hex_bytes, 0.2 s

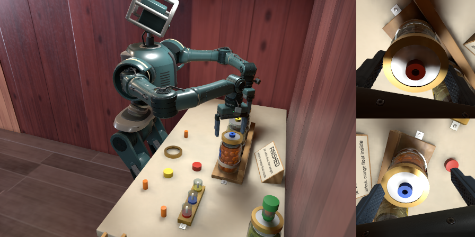R 222 566 965, 0 100 -1, -97 0 -24, 103. L 343 605 1276, 0 100 0, 33 0 -94, 88. Base. Camera 791, 1 47 88, 100 -2 0

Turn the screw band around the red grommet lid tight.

9719AE847800800800116800800800805800C35459800800800
